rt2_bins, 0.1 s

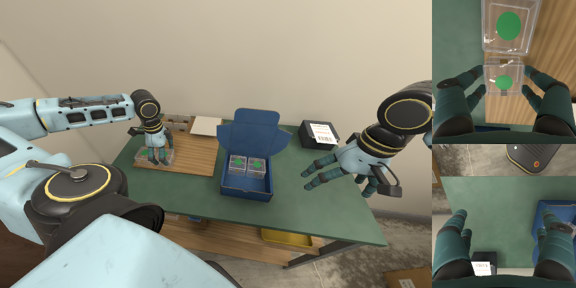R 457 -53 165, 0 0 -100, -51 86 0, 112, tips 19 -66 131, 19 66 131, -19 66 131, -19 -66 131. L 289 448 52, 0 0 -100, 81 58 0, 57, tips 19 36 131, 19 -37 131, -19 -36 131, -19 37 131. Base. Head 39 47. Camera 115 52 521, 53 43 -73, 63 -78 0

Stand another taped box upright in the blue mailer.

0 128 128 128 128 128 128 0 128 128 128 128 128 128 128 128 128 128 128 128 128 126 144 128 128 130 159 128 128 128 128 128 128 128 128 128 128 128 128 128 128 128 128 128
